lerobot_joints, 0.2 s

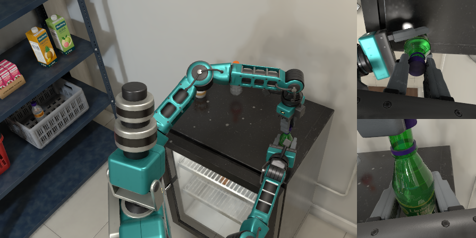R joints 62 -21 -69 40 -120 11 -10, 573 314 95, 50 83 -22, 86 -52 0, 49. L joints -58 147 49 63 -56 84 146, 564 299 192, 0 0 -100, 79 61 0, 26. Torso joints 204. Camera 159 -593 1230, 2 70 -71, 98 -14 -11
{"right_j1.pos": 61.5, "right_j2.pos": -21.5, "right_j3.pos": -69.4, "right_j4.pos": 39.6, "right_j5.pos": -120.5, "right_j6.pos": 10.8, "right_j7.pos": -10.2, "right_grip.pos": 52, "left_j1.pos": -57.9, "left_j2.pos": 147.4, "left_j3.pos": 48.6, "left_j4.pos": 63.2, "left_j5.pos": -56.2, "left_j6.pos": 83.9, "left_j7.pos": 146.4, "left_grip.pos": 28, "t1.pos": 204.3}

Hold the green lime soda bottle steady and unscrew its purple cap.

{"right_j1.pos": 61.4, "right_j2.pos": -21.4, "right_j3.pos": -69.4, "right_j4.pos": 39.7, "right_j5.pos": -120.6, "right_j6.pos": 10.8, "right_j7.pos": -10.2, "right_grip.pos": 46, "left_j1.pos": -58.0, "left_j2.pos": 146.3, "left_j3.pos": 51.5, "left_j4.pos": 63.0, "left_j5.pos": -58.2, "left_j6.pos": 86.3, "left_j7.pos": 146.7, "left_grip.pos": 17, "t1.pos": 205.3}
